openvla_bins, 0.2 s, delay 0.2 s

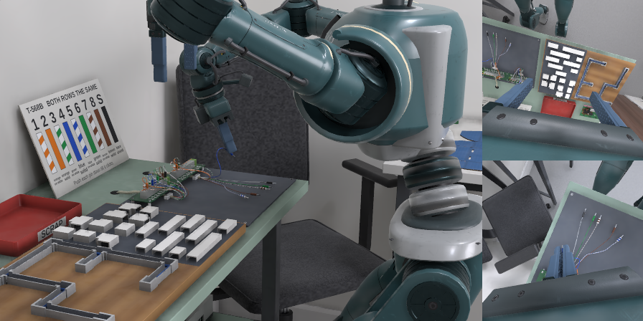R -25 -32 1794, 33 87 36, 26 28 -92, 4. L -110 -156 1353, 0 96 29, -35 27 -90, 110. Base. Camera 1376, 1 -96 -29

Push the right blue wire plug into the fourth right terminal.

113 127 128 120 116 150 0 128 128 128 128 128 128 255 128 128 128
